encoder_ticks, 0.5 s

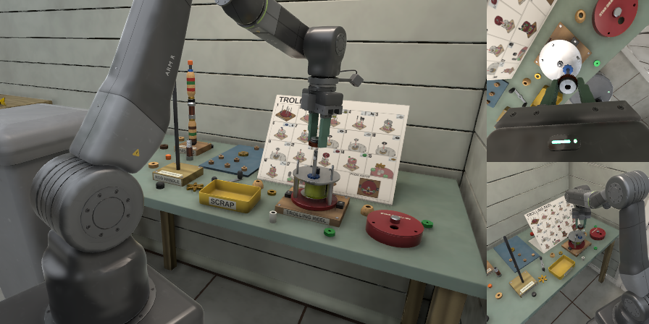R joints -1 36 72 0 72 30, 600 -57 199, 0 0 -100, -48 -88 0, 38. Torso joints 362. Base. Camera -113 -454 417, 70 63 -33, 67 -74 2
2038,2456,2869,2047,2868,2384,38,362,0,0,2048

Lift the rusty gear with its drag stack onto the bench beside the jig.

2097,2450,2884,2048,2859,2283,0,362,0,0,2048
